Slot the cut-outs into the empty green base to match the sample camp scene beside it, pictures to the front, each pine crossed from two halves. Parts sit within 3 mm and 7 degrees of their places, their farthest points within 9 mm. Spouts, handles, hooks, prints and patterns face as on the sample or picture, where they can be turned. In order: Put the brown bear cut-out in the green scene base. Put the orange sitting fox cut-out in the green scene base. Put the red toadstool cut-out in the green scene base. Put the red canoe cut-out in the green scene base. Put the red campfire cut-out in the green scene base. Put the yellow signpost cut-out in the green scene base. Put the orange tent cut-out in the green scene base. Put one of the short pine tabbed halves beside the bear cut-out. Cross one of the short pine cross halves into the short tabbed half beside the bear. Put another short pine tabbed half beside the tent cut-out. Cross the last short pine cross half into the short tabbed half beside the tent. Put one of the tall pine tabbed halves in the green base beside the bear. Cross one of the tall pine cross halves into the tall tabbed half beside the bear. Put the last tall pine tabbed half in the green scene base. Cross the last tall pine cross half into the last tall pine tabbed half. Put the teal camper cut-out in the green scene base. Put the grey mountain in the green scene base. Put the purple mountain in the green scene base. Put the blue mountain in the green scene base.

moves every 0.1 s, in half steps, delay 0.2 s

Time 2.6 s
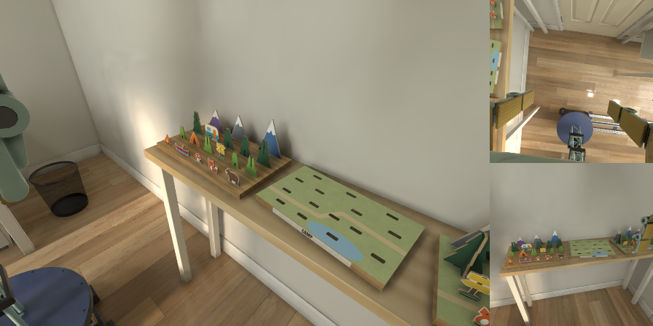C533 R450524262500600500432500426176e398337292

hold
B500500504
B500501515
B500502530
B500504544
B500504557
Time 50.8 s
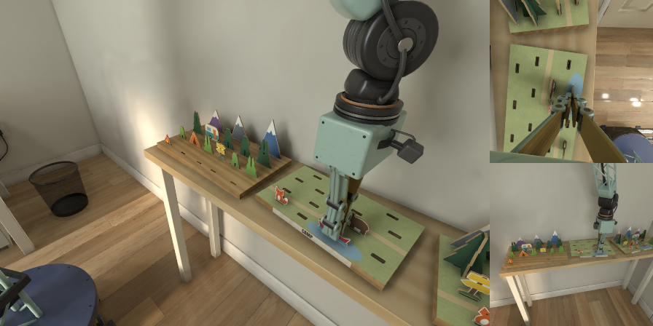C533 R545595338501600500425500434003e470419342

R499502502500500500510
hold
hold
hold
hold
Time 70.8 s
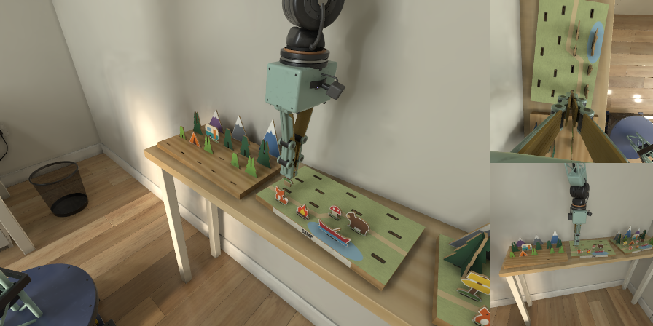C533 R528585375499600500425500434003e463401367

R500524500
R499522502
R500524500
R500514500
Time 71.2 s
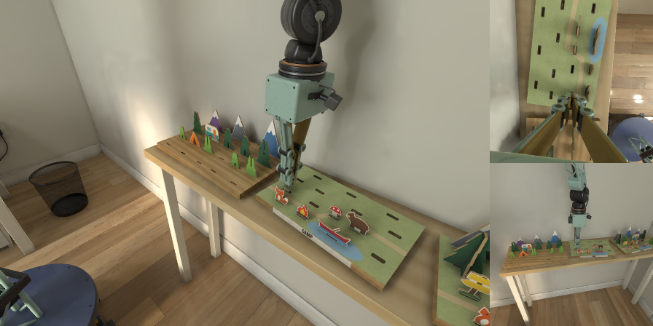C533 R528589375500600500425500434003e465405368

R500502500
R500500500
hold
hold
R500500500500500500510
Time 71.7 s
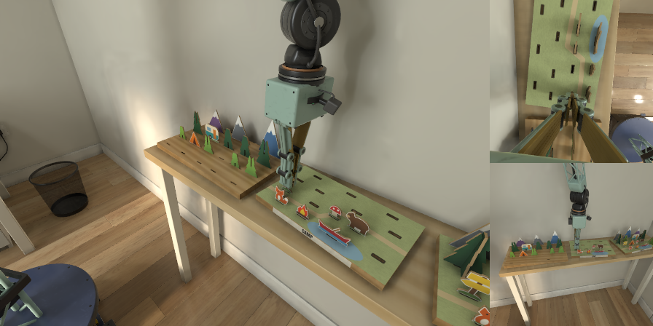C533 R528591375500600501425500434003e466406368

hold
hold
hold
hold
hold
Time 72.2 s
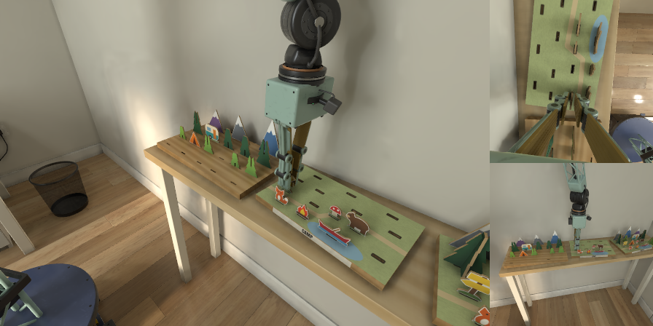C533 R528591375500600500425500434016e466407368

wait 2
R500490500
R500478500
R499454502
R495438504
R481430517
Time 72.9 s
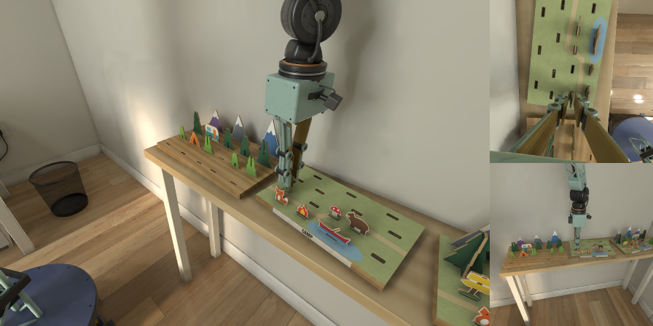C533 R528588375500600500425500434016e465405368

R463438532
R444456553
R430470566499498502500
R420486571499496502500
